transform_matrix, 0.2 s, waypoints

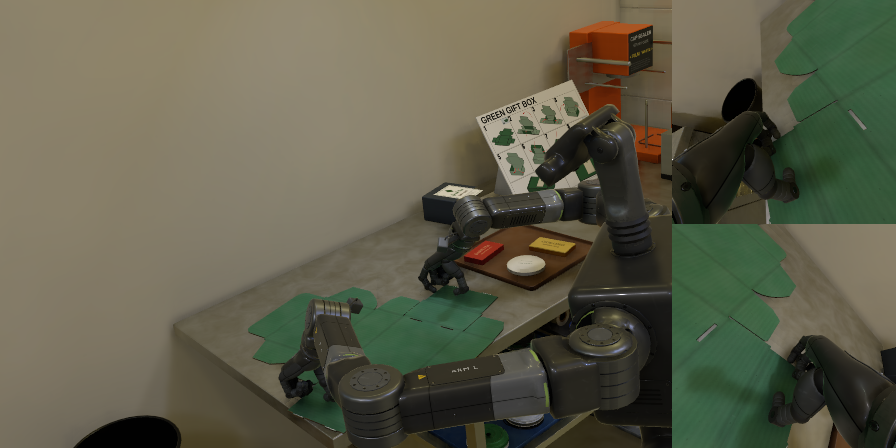R 520 -317 2, -12 3 -99, 97 -21 -13, 31, tips 16 15 107, 16 80 109, 6 44 74, -10 40 66, -21 39 60. L 618 138 3, -13 1 -99, -98 13 13, 32, tips 16 -16 107, 15 -81 109, 6 -44 75, -10 -40 66, -21 -39 59. Base. Camera -150 1228 914, 48 -79 -38, -88 -46 -14
right matrix: 0.209 0.970 -0.121 0.520 0.978 -0.206 0.031 -0.317 0.005 -0.125 -0.992 0.002; gripper: 0.031; thumb: 0.016 0.015 0.107; index: 0.016 0.080 0.109; middle: 0.006 0.044 0.074; ring: -0.010 0.040 0.066; little: -0.021 0.039 0.060
left matrix: -0.134 -0.983 -0.128 0.618 -0.991 0.134 0.010 0.138 0.007 0.129 -0.992 0.003; gripper: 0.032; thumb: 0.016 -0.016 0.107; index: 0.015 -0.081 0.109; middle: 0.006 -0.044 0.075; ring: -0.010 -0.040 0.066; little: -0.021 -0.039 0.059
base: 0.000 0.000 0.000

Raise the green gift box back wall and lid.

right matrix: 0.260 0.956 -0.140 0.490 0.966 -0.257 0.036 -0.309 -0.001 -0.144 -0.990 -0.001; thumb: 0.016 0.015 0.108; index: 0.016 0.079 0.109; ring: -0.010 0.041 0.066
left matrix: -0.211 -0.968 -0.133 0.615 -0.977 0.210 0.028 0.142 0.000 0.136 -0.991 -0.001; gripper: 0.031; index: 0.015 -0.079 0.109; ring: -0.010 -0.040 0.065
